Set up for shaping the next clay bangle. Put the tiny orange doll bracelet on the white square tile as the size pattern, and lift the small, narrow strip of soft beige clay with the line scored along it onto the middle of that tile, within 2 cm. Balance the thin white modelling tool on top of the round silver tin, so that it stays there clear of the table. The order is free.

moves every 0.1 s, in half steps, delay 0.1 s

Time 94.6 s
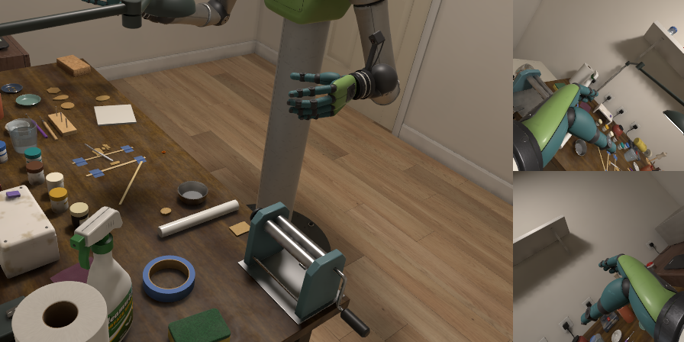C535 R411613604463495407416460536096t515488623i521606624m504606625r487607622l472604602e487649712 L538614497401509510510505599096t515512623i521394624m504394625r487393622l472396602e615651588

hold
Lm500502500
Li498500500m500519499r500511501l500502501
Li496500500m500544485r500542494l502524507
Li495500500m502554462r502563467l506554496
Lm502539457r503549448l507560468
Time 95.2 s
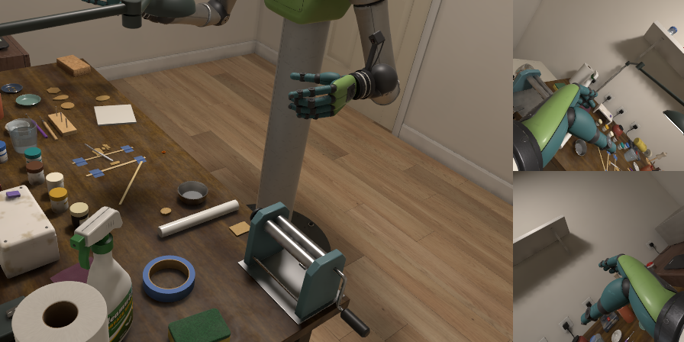C535 R411613604463495407416460536096t515488623i521606624m504606625r487607622l472604602e487649712 L538614497401509510510505599085t515512623i518395624m504430616r487425619l473413608e615651588

Li498500500m502516471r502521458l505536455
Ll501510466
Lm500501494l500499485
Li500501500m500500495r500499495
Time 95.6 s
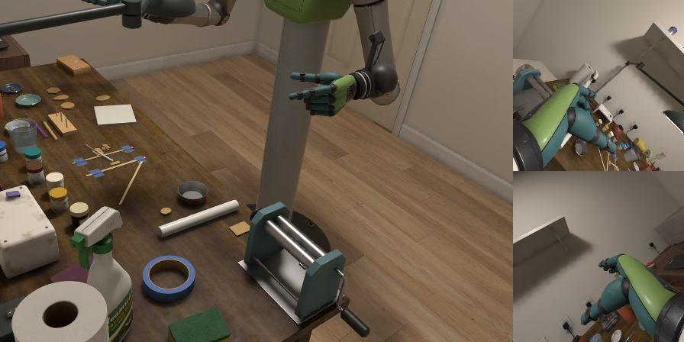C535 R411613604463495407416460536096t515488623i521606624m504606625r487607622l472604602e487649712 L538614497401509510510505599072t515512623i515395624m506457579r490461570l479462564e615651588

L487508505499502497500t500494501i500506501r500499496l500499497
L466522510498502495500t500489501i500511501
L446534515496504489500t500488501i500514498
L432542520495506484500t500489499i500514492l501500500
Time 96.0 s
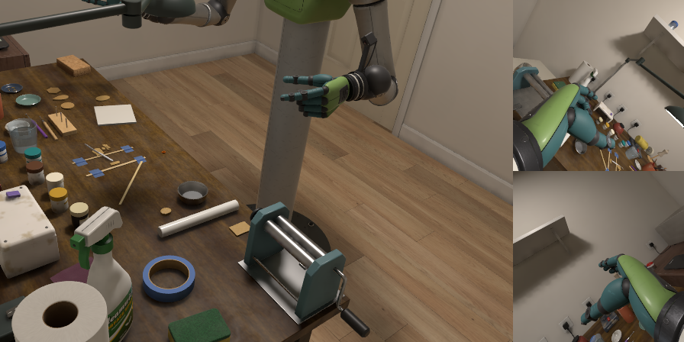C535 R411613604463495407416460536096t515488623i521606624m504606625r487607622l472604602e487649712 L533617498401512511512506599058t515504624i515405625m506456574r490460566l478461560e614651589

L424548523494510481500t500489493i500513484
L419552525491512478500t500487485i501511486
L416554525491512473500t500490485i501510492
L413552526490512471500t500492489i501510497
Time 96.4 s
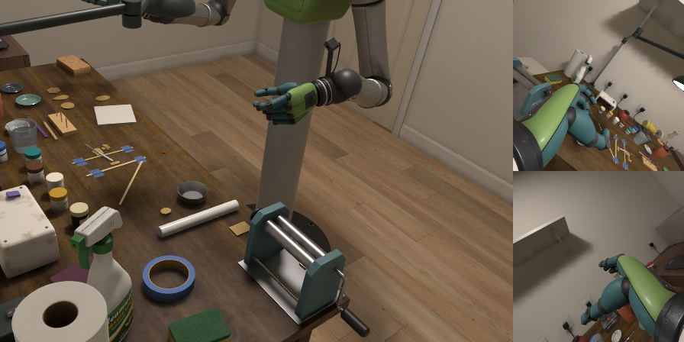C535 R411613604463495407416460536096t515488623i521606624m504606625r487607622l472604602e487649712 L515629504406528517521509597032t516487614i516423609m506456574r490460566l479461560e609653587

L413552526490512471500t501489495i501511499
L414552525489514468500i501505500
L414552525489514468500t502490499i501505500
L416550525489514468500t500501499i500502499r500500499
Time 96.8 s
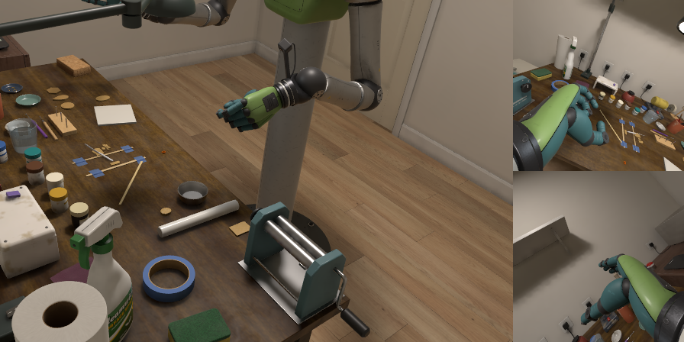C535 R411613604463495407416460536096t515488623i521606624m504606625r487607622l472604602e487649712 L497641509417551523533511594016t517476606i517433608m506457574r490460566l479461560e601654580

L413550526487514467500t501494497i502511495m500500497r500500497l500500498
L413552526487514467500t500500501i500501500m500500501r501500500l500501500
L413552526489514468500t500499501m500500501r500500501l500500501
L411552527489514468500t500500501i499497502l500500501
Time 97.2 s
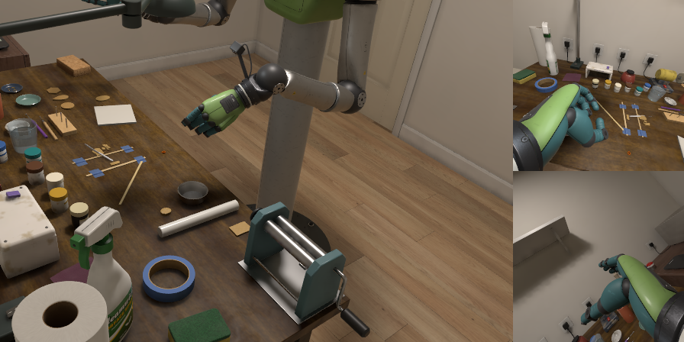C535 R411613604463495407416460536096t515488623i521606624m504606625r487607622l472604602e487649712 L478653515435571525545509589009t517472606i518439606m506457574r491460565l479461559e588654574

L411552527488514470500t501493497i501507497m500500498r500500499l500499499e429486467
L411554527490514471500t501498500i500499500m500499500r500500501l501500500e434480463
L412554528491512473500t500500501i499497501m500500501r500500501e434474458
L412556530492510476500r500500501l500500501e430470461
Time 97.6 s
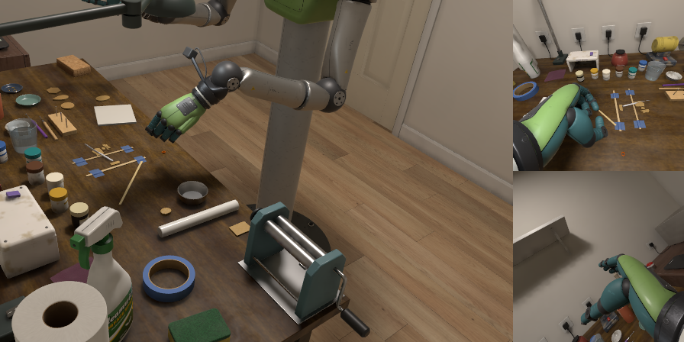C535 R411613604463495407416460536096t515488623i521606624m504606625r487607622l472604602e487649712 L459666521456586525556505583006t518469605i518439606m506456573r490460566l479461559e572651566

L414556525492510480500e429464463
L417554524493508483500e427460466
L426550519495506488500e435460470
L437544514498502495500e444466481
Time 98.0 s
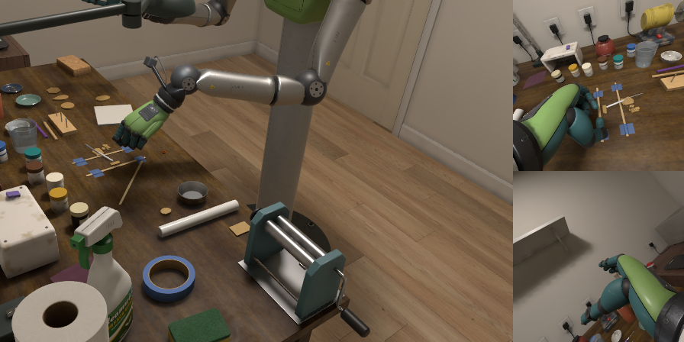C535 R411613604463495407416460536096t515488623i521606624m504606625r487607622l472604602e487649712 L441678526471593522561500579009t518470606i518436607m506457574r490460566l479461560e556643558

L455534509e456478498
L464526509
L478516505
L490506502
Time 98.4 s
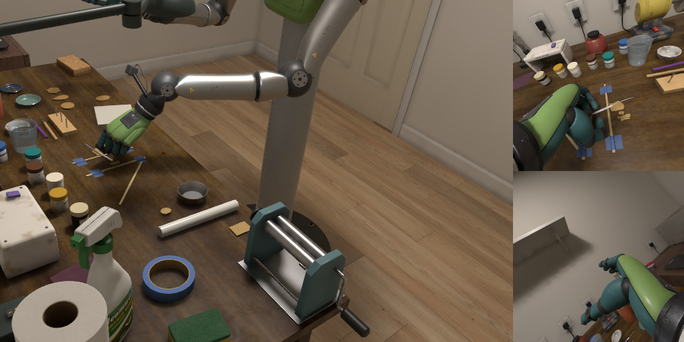C535 R411613604463495407416460536096t515488623i521606624m504606625r487607622l472604602e487649712 L432685528472594522562500579009t518470606i518436607m506457574r490460566l479461560e545637557

hold
hold
hold
L499502497
L498506495
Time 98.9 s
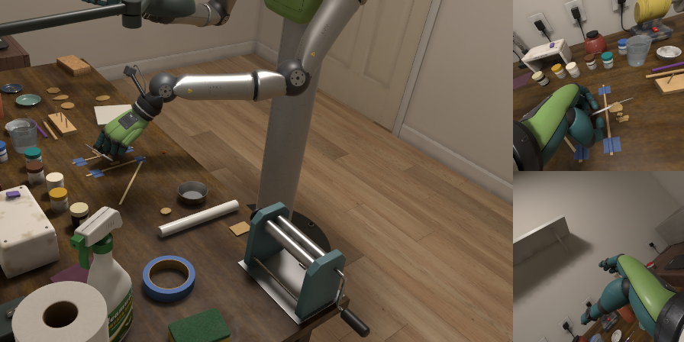C535 R411613604463495407416460536096t515488623i521606624m504606625r487607622l472604602e487649712 L431686528472594522562500579009t518470606i518436607m506457574r490460566l479461560e544637558

L496508494
L496508494
L496506494
L498508495
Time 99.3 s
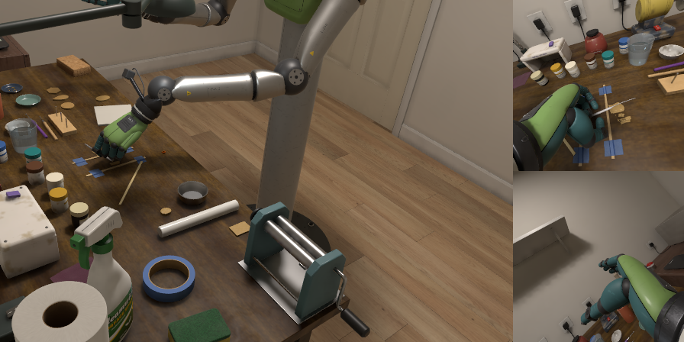C535 R411613604463495407416460536096t515488623i521606624m504606625r487607622l472604602e487649712 L431687526472593522562500579009t518470606i518436607m506457574r490460566l479461560e543636557

L497508496
L497508496
L497510496
L497510496
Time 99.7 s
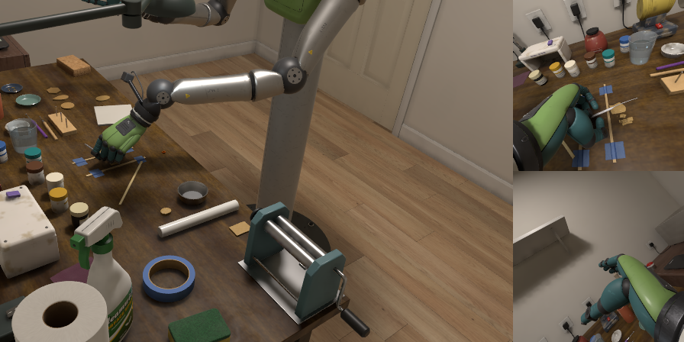C535 R411613604463495407416460536096t515488623i521606624m504606625r487607622l472604602e487649712 L430689525472594522562500579009t518470606i518436607m506457574r490460566l479461560e542635558

L497508496
L499508497
L499510497
L498510495
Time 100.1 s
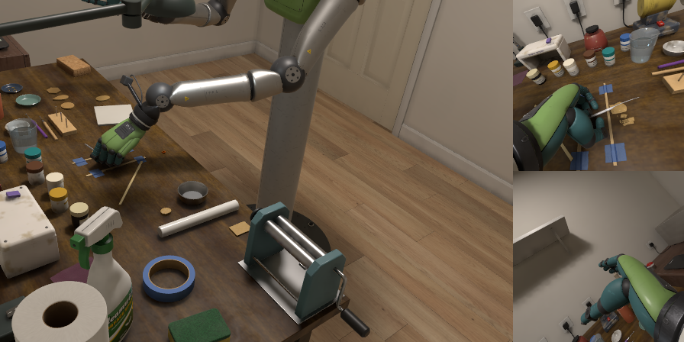C535 R411613604463495407416460536096t515488623i521606624m504606625r487607622l472604602e487649712 L430691525472593522562500579009t518470606i518436607m506457574r490460566l479461560e540635558

L498508495
L498508495
L500500500
Li500500501
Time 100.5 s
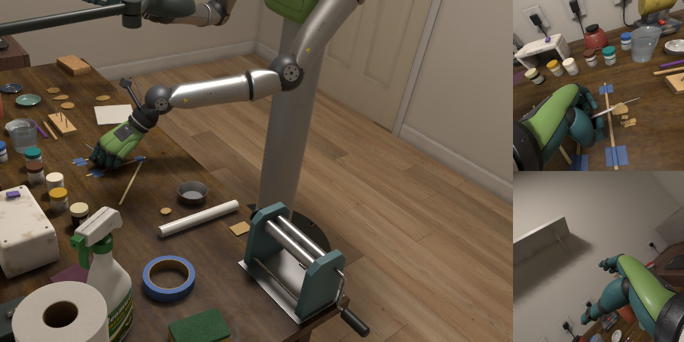C535 R411613604463495407416460536096t515488623i521606624m504606625r487607622l472604602e487649712 L429692524472593522562500579009t518470606i518436607m506457574r490460566l479461560e539634558

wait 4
L502502501
Lt500497500i500503500
Lt500495500i501505500
hold
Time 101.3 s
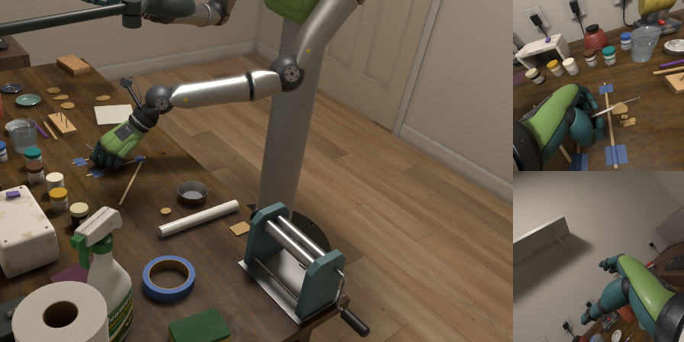C535 R411613604463495407416460536096t515488623i521606624m504606625r487607622l472604602e487649712 L429692524472593522562500579008t518469606i518437608m506457574r490460566l479461560e540634558

Li501505500
Li500505500
Lt500499500i500505500
Lt500498500i500505500
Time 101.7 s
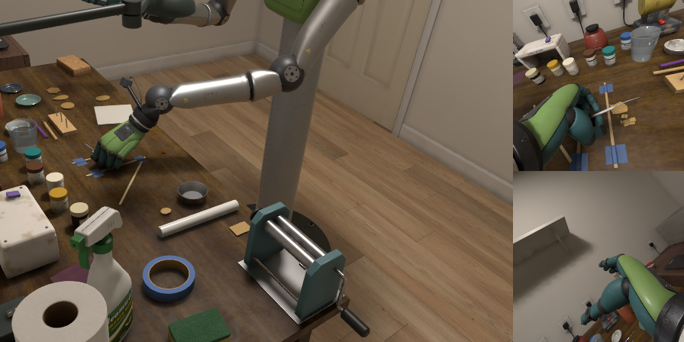C535 R411613604463495407416460536096t515488623i521606624m504606625r487607622l472604602e487649712 L429692524472593522562500579000t518465606i519443608m506457574r490460566l479461560e540635558

Lt500497500i501505500
Lt500497500
Lt500500499i500501499
Lt500498498i500502498m500500498r500500497l500500498
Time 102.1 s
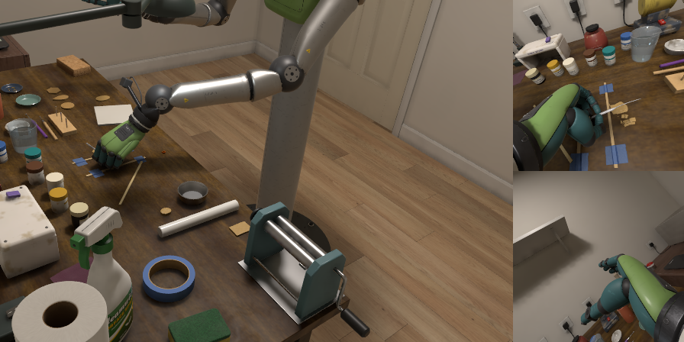C535 R411613604463495407416460536096t515488623i521606624m504606625r487607622l472604602e487649712 L429692524472593522562500579000t518463607i519448608m506457574r490460566l479461560e540634558

Lm500500497l501500497
Lt500497499i500503499m500500497r500500497
L500496500t500498500i500502500m500500497r500500497l501500497
L500490500m500500497
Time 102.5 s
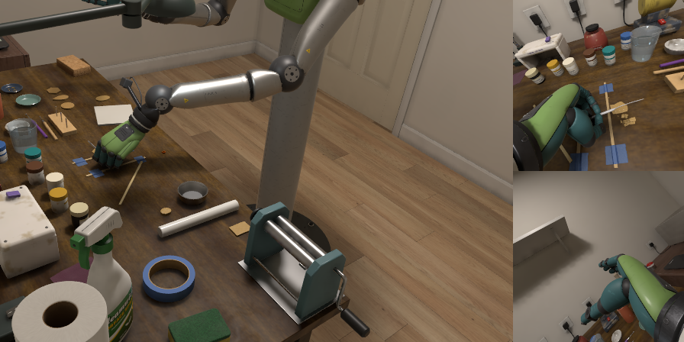C535 R411613604463495407416460536096t515488623i521606624m504606625r487607622l472604602e487649712 L429692524472593522562500579000t518463606i519448607m506457572r490460564l479461557e540634558

L500484500m500500497r500499498l500499498
L500480500t500497499i500503498
L500478500
L500478500
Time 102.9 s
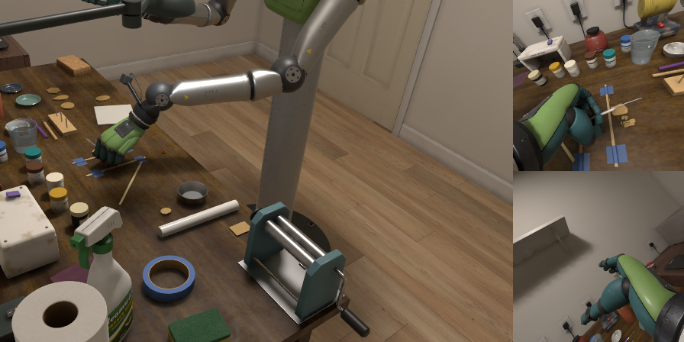C535 R411613604463495407416460536096t515488623i521606624m504606625r487607622l472604602e487649712 L430689524472594522562500579000t518463606i519448608m506457568r491459561l479460555e541635557

L498478499
L498482499
L500488500
L500496500
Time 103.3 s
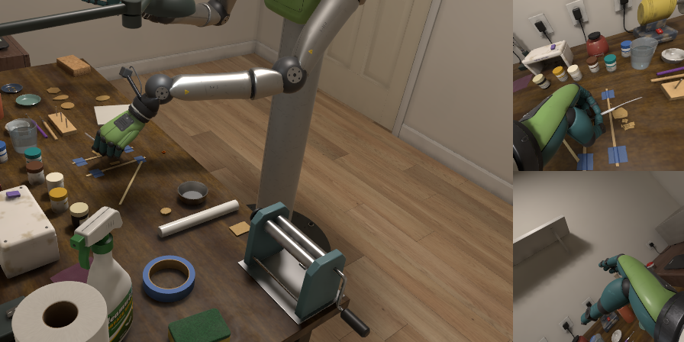C535 R411613604463495407416460536096t515488623i521606624m504606625r487607622l472604602e487649712 L429684524472593522562500579000t518463606i519448608m506457568r491459561l479460555e541635556

hold
hold
L512486495
L524470487
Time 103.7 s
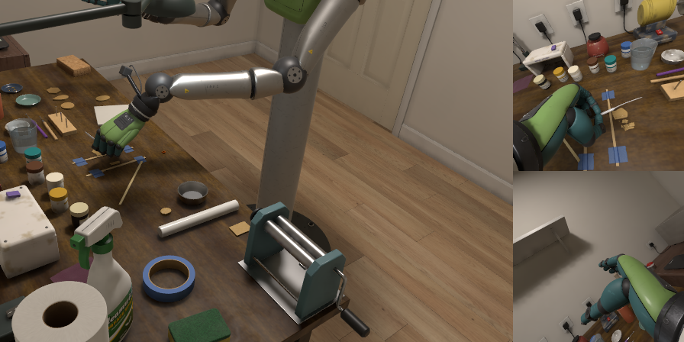C535 R411613604463495407416460536096t515488623i521606624m504606625r487607622l472604602e487649712 L429684524472593522562500579000t518463606i519448608m506457568r491459561l479460555e541635556

L541466476500498500500
L553470470498494499500
L568476462499490497500
L580486455499488497500
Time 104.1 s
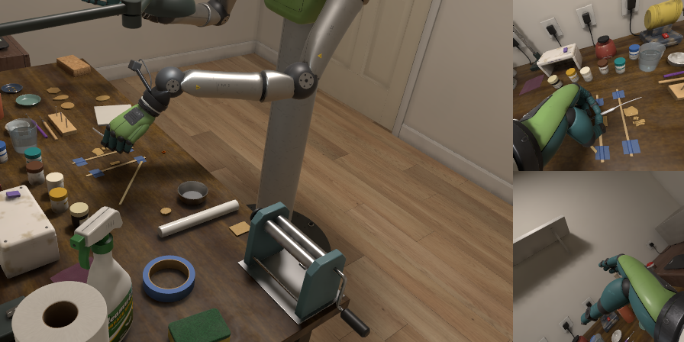C535 R411613604463495407416460536096t515488623i521606624m504606625r487607622l472604602e487649712 L438677519472594520560501580000t518463606i519448608m506457568r491459561l479460555e550637553

L587494451499486497500
L587498451499484497500e571506479
L587500451498484495500i501503498
L587500450498484495500r499499499
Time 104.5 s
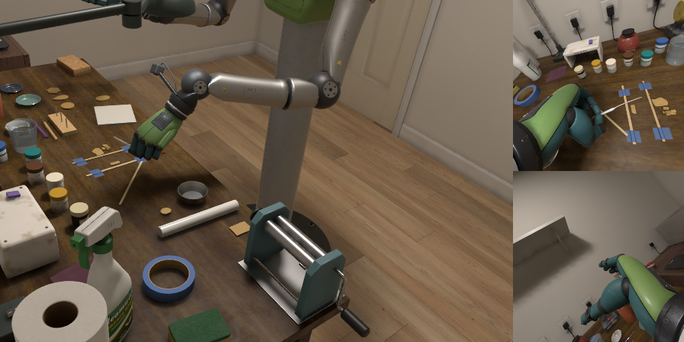C535 R411613604463495407416460536096t515488623i521606624m504606625r487607622l472604602e487649712 L456675509471594516551500586000t518463606i519448608m506457568r491459561l479460555e565640548

L587502450499484497500
L587506451499486497500
L580512455499488497500
L574518459499490497500
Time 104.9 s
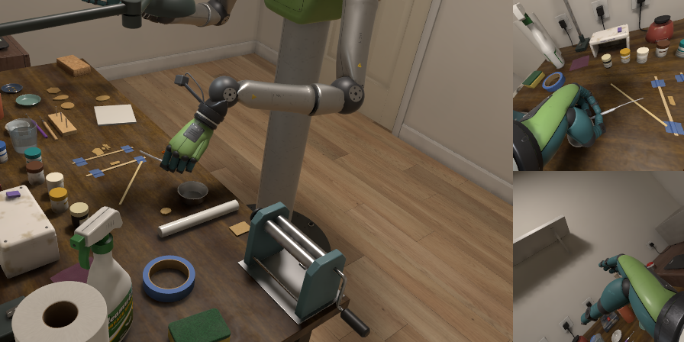C535 R411613604463495407416460536096t515488623i521606624m504606625r487607622l472604602e487649712 L476676498472595512540500592000t518463606i520448608m506457568r490458560l479460555e580640546

L562522464
L550524471498498499500
L537522478
L524518487e521494495
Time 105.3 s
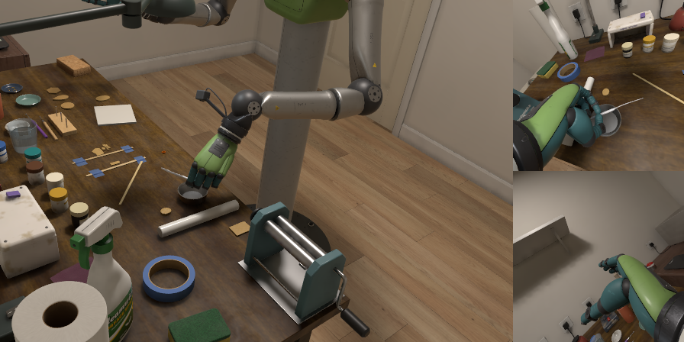C535 R411613604463495407416460536096t515488623i521606624m504606625r487607622l472604602e487649712 L490680490473596510536501593000t518463606i520448608m506457568r490458560l479460555e590639545

L512508493
hold
L500500500
hold
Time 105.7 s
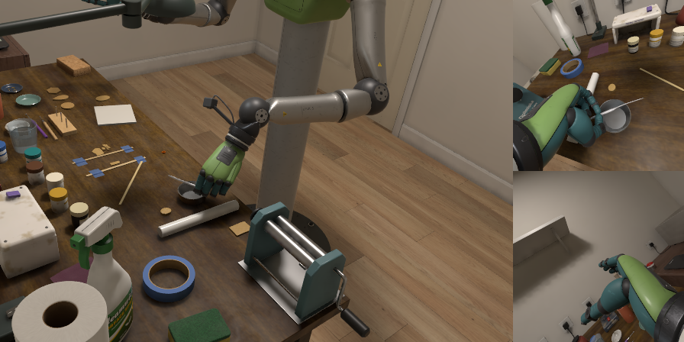C535 R411613604463495407416460536096t515488623i521606624m504606625r487607622l472604602e487649712 L493682488473596510535501594000t518463606i520448608m506457568r490458560l479460555e593638544

hold
L501502503
L504506504
L504508504
L504508502
L504508502
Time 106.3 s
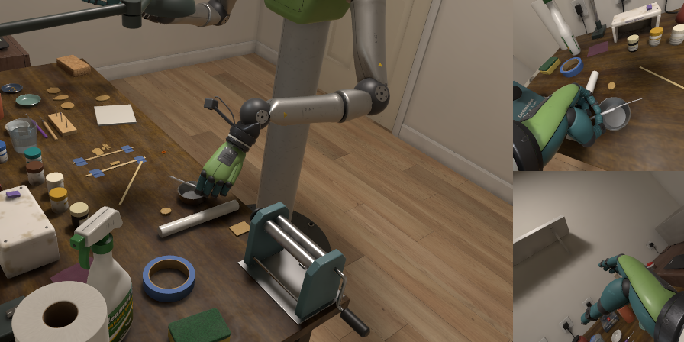C535 R411613604463495407416460536096t515488623i521606624m504606625r487607622l472604602e487649712 L494684489473596510535501594000t518463606i520448608m506457568r490458560l479460555e594639545

L502510501
L500510500
L500510500
L500500500
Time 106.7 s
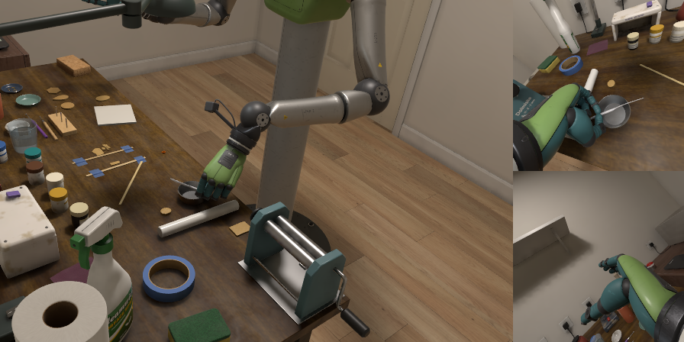C535 R411613604463495407416460536096t515488623i521606624m504606625r487607622l472604602e487649712 L494686489473596510535501593000t518463606i520448608m506457568r490458560l479460555e594639546

hold
hold
hold
hold
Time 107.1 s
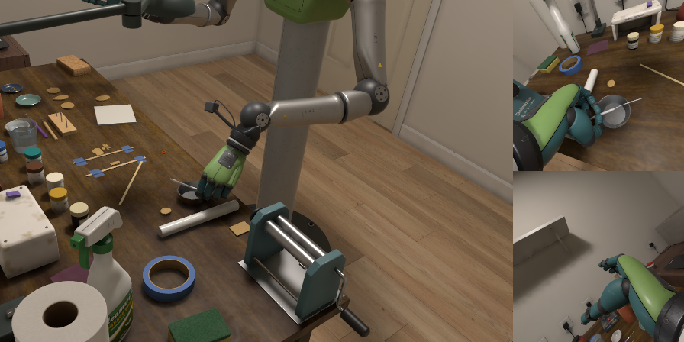C535 R411613604463495407416460536096t515488623i521606624m504606625r487607622l472604602e487649712 L494685489473596510535501594000t518463606i520448608m506457568r490458560l479460555e594639546

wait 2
Lt501498500i500502499
Lt500499500i500501500
Lt500501500i500499500
Lt500502500
Lt500503500i500498500
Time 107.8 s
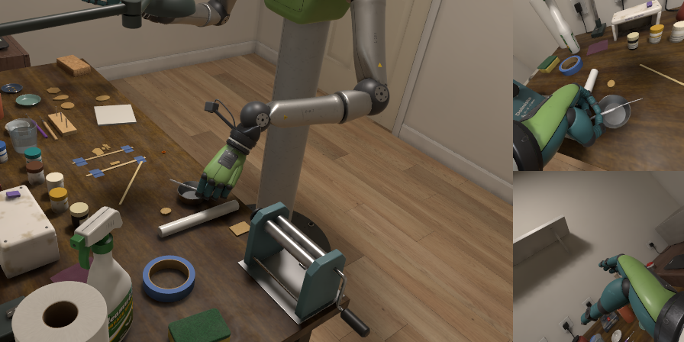C535 R411613604463495407416460536096t515488623i521606624m504606625r487607622l472604602e487649712 L494685489473596510535501594000t518463606i519448608m506457568r490458560l479460555e594639546

Lt500503500i500497500
Lt500506500i499492500m500500501r500500501l500500501
Lt500508502i499491500m500500503r500500502l500500502
Lt500505501m500500505
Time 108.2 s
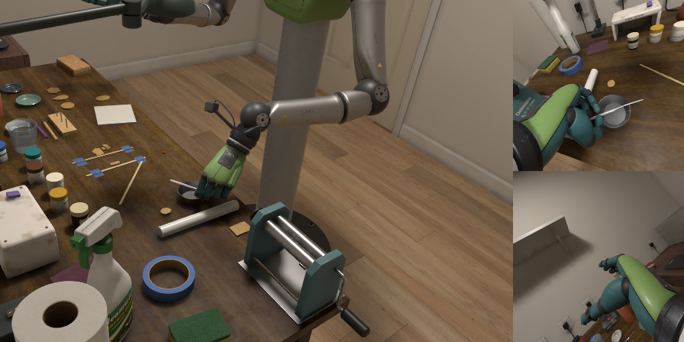C535 R411613604463495407416460536096t515488623i521606624m504606625r487607622l472604602e487649712 L494685489473596510535501594002t518467606i519444608m506457568r490458560l479460555e594639546

Lt500501500i499497500r500500502l500500502
L500500500m500500503r500500502
Lr500500502l500500502
Lr500500502
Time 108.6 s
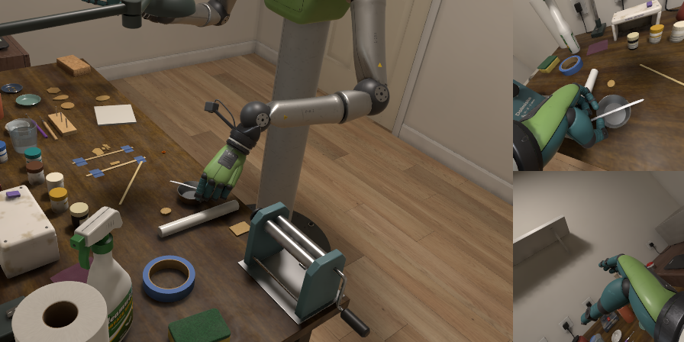C535 R411613604463495407416460536096t515488623i521606624m504606625r487607622l472604602e487649712 L494685489473596510535501594009t518471607i518437608m506457573r490459563l478460557e594639546

Lt500499500
Lr500501501l501501501
L500498500t500502500i500497500r500501501
L499484506t499506500i499493499
L494472513t499506500
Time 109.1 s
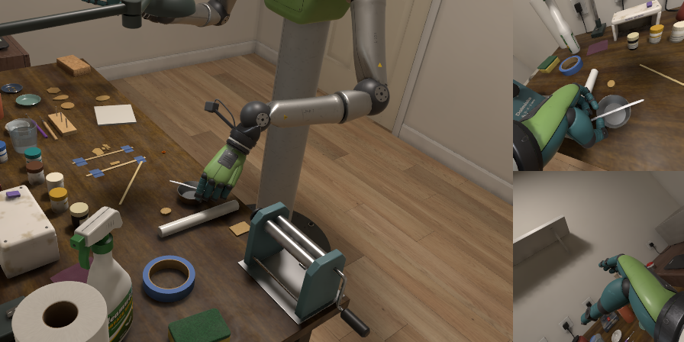C535 R411613604463495407416460536096t515488623i521606624m504606625r487607622l472604602e487649712 L494685489473596510535501594010t518471606i518435608m506457574r490459566l479461559e594639546

L477468520501502498500
L458468526499504497500i500499500
L439478537496510496500
L428488547495516493500
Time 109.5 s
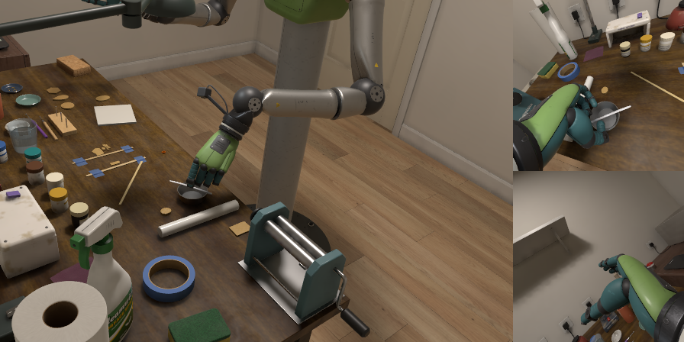C535 R411613604463495407416460536096t515488623i521606624m504606625r487607622l472604602e487649712 L488678494474596509537501593018t517476606i517430607m506457574r490460566l479461559e591639545

L419494551494522490500
L416498552491526487500
L413498553491528487500
L413500555490528488500
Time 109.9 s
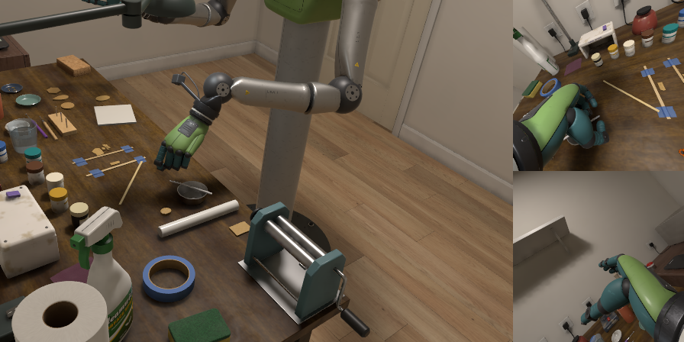C535 R411613604463495407416460536096t515488623i521606624m504606625r487607622l472604602e487649712 L470677505484598507553502585018t517476606i517430607m506457574r490460566l479461559e576640546

L413502555490528488500
L413506553490526488500e418482508
L416514548492522489500
L423522542493518492500
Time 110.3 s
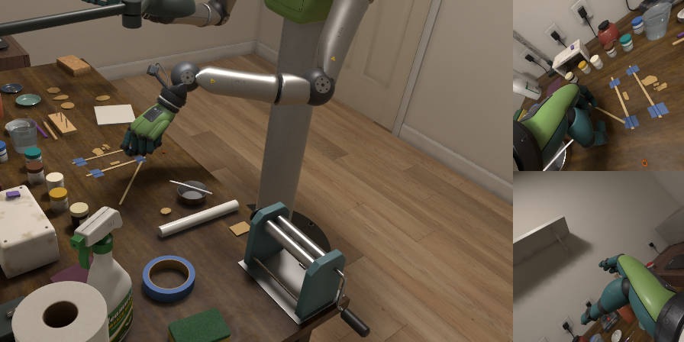C535 R411613604463495407416460536096t515488623i521606624m504606625r487607622l472604602e487649712 L451678517495600502569502572018t517476606i517430607m506457574r490460566l479461559e559637547

L437528533494514495500
L448530523497508496500
L462528514
L472520511500502500500
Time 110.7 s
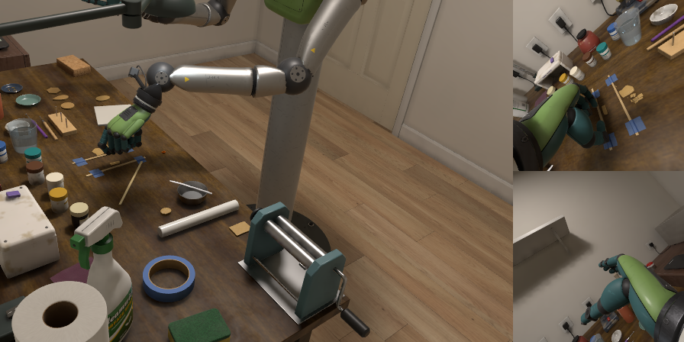C535 R411613604463495407416460536096t515488623i521606624m504606625r487607622l472604602e487649712 L438684523499600500575501566018t517476606i517430607m506457574r490460566l479461559e544633553

L486512506
L496504503499500502500
hold
hold
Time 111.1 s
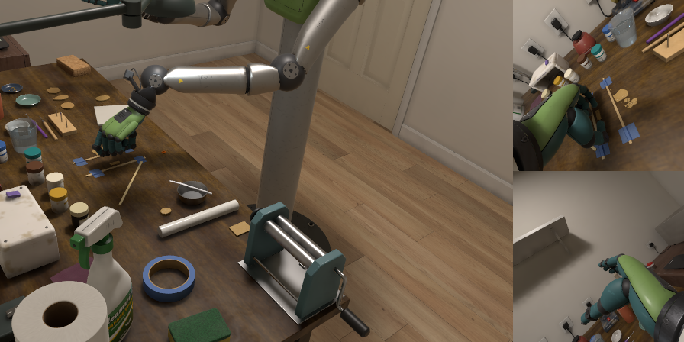C535 R411613604463495407416460536096t515488623i521606624m504606625r487607622l472604602e487649712 L436686524499600499576501565018t517476606i517430607m506457574r490460566l479461559e540632555

L501500498
L502502496
L501506494
L501508494
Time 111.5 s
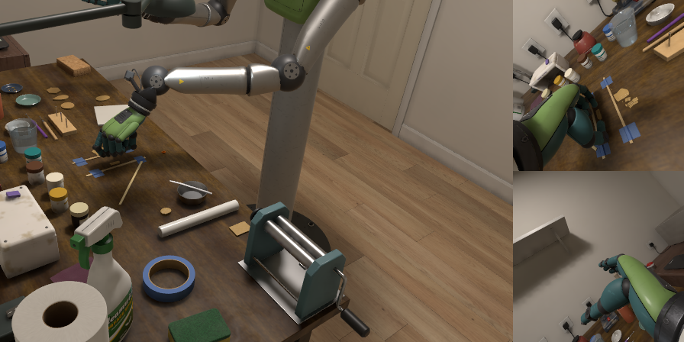C535 R411613604463495407416460536096t515488623i521606624m504606625r487607622l472604602e487649712 L436687524499600499576501565018t517476606i517430607m506457574r490460566l479461559e540632555

L501508494
L501506494
L501508494
L501508494
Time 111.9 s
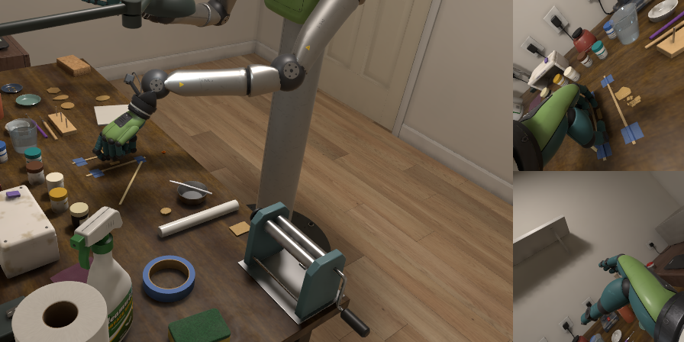C535 R411613604463495407416460536096t515488623i521606624m504606625r487607622l472604602e487649712 L436688522499600499576501565018t517476606i517430607m506457574r490460566l479461559e540632555

L501508494
L498508495
L498508495
L501508494
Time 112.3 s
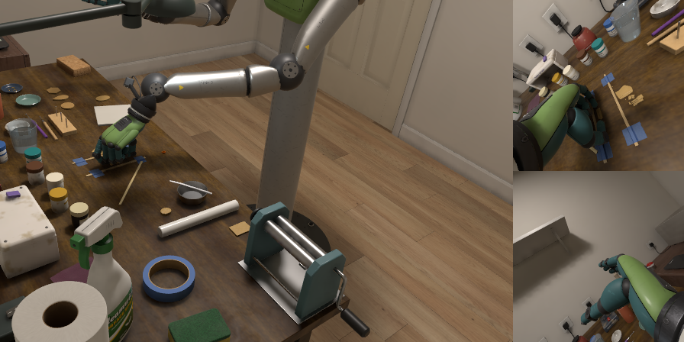C535 R411613604463495407416460536096t515488623i521606624m504606625r487607622l472604602e487649712 L436690521499600500576501565018t517476606i517430607m506457574r490460566l479461559e539632555

L501508494
L501508494
L498508495
L500500500
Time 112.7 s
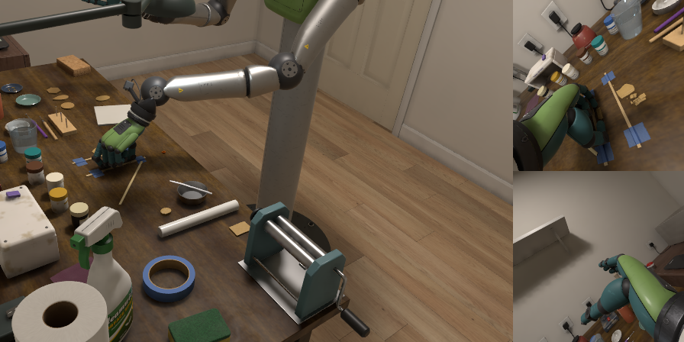C535 R411613604463495407416460536096t515488623i521606624m504606625r487607622l472604602e487649712 L436692519499600500576501565018t517476606i517430607m506457574r490460566l479461559e538631555

hold
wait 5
Lt500497500i500502500
Lt500495500i500505500
hold
